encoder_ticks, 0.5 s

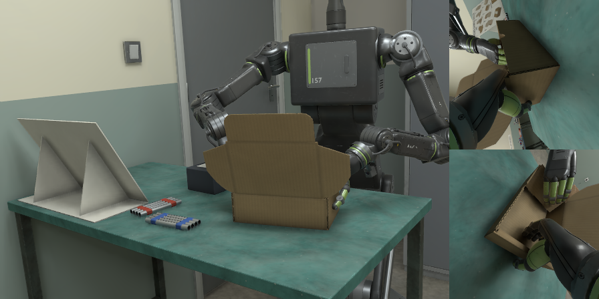R joints 58 29 -67 74 81 -66 -59, 527 -110 24, 13 -15 -98, -4 99 -15, 60, tips 15 9 125, 21 84 125, 4 84 125, -12 85 121, -28 87 109. L joints 14 24 -29 105 33 -45 -70, 528 97 47, 78 9 -61, -11 99 1, 26, tips 16 -30 123, 21 -75 125, 4 -68 124, -13 -70 121, -27 -71 109. Torso joints 422. Base. Camera 1549 375 399, -86 -47 -19, -46 88 -6
2704,2379,1285,2894,2975,1295,1371,60,15,9,125,21,84,125,4,84,125,-12,85,121,-28,87,109,2212,2317,1715,3247,2419,1537,1254,26,16,-30,123,21,-75,125,4,-68,124,-13,-70,121,-27,-71,109,422,0,0,2048

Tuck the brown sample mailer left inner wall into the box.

2701,2371,1272,2885,2957,1299,1378,68,15,9,125,22,100,124,4,83,125,-12,84,122,-28,87,109,2199,2323,1715,3246,2410,1575,1239,5,16,-44,119,21,-62,123,4,-60,123,-13,-65,121,-27,-67,109,422,0,0,2048
